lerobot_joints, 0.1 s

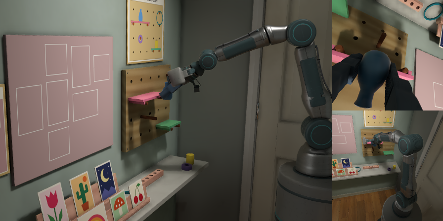R joints -30 9 104 -12 17 16, 604 315 413, 69 33 -65, -42 91 2, 47. Torso joints 131. Base. Camera -457 1544 665, 63 -75 -19, -76 -65 2
{"j1.pos": -30.1, "j2.pos": 9.4, "j3.pos": 104.5, "j4.pos": -11.9, "j5.pos": 16.9, "j6.pos": 15.5, "grip.pos": 52, "t1.pos": 131.0, "forward.pos": 0.0, "left.pos": 0.0, "turn_left.pos": 0.0}

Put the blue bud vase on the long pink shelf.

{"j1.pos": -30.0, "j2.pos": 13.9, "j3.pos": 95.0, "j4.pos": -11.9, "j5.pos": 21.8, "j6.pos": 14.7, "grip.pos": 41, "t1.pos": 131.0, "forward.pos": 0.0, "left.pos": 0.0, "turn_left.pos": 0.0}
